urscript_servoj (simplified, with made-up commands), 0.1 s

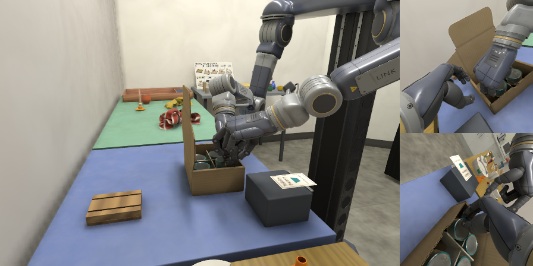R joints -4 23 -22 88 32 -76 -57, 482 27 70, 24 -3 -97, 17 99 1, 0, tips 15 41 124, 23 54 125, 6 51 125, -11 43 55, -22 42 51. L joints 48 89 -121 96 104 -4 0, 517 87 134, 6 -38 -92, -79 55 -28, 36, tips 15 -21 124, 23 -72 125, 6 -72 125, -10 -40 66, -22 -39 60. Torso joints 579. Base. Camera 868 531 374, -48 -82 -32, -86 51 -1
right: servoj([-0.0661, 0.4022, -0.3824, 1.5367, 0.5521, -1.3313, -0.9880])
right: rq_move(255)
right: set_thumb([0.015, 0.041, 0.124])
right: set_index([0.023, 0.054, 0.125])
right: set_middle([0.006, 0.051, 0.125])
right: set_ring([-0.011, 0.043, 0.055])
right: set_little([-0.022, 0.042, 0.051])
left: servoj([0.8463, 1.5540, -2.1195, 1.6723, 1.8108, -0.0627, -0.0046])
left: rq_move(160)
left: set_thumb([0.015, -0.021, 0.124])
left: set_index([0.023, -0.072, 0.125])
left: set_middle([0.006, -0.072, 0.125])
left: set_ring([-0.010, -0.040, 0.066])
left: set_little([-0.022, -0.039, 0.060])
set_torso([0.579])
set_base([0.000, 0.000, 0.0000])

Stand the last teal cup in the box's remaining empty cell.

right: servoj([-0.0652, 0.3850, -0.3842, 1.5127, 0.5508, -1.2953, -1.0090])
right: rq_move(254)
right: set_thumb([0.014, 0.057, 0.117])
right: set_index([0.022, 0.047, 0.122])
right: set_middle([0.005, 0.044, 0.121])
right: set_little([-0.022, 0.042, 0.050])
left: servoj([0.8465, 1.5532, -2.1189, 1.6719, 1.8108, -0.0633, -0.0052])
left: rq_move(159)
left: set_middle([0.006, -0.072, 0.126])
left: set_little([-0.021, -0.039, 0.060])
set_base([0.000, 0.000, -0.0001])
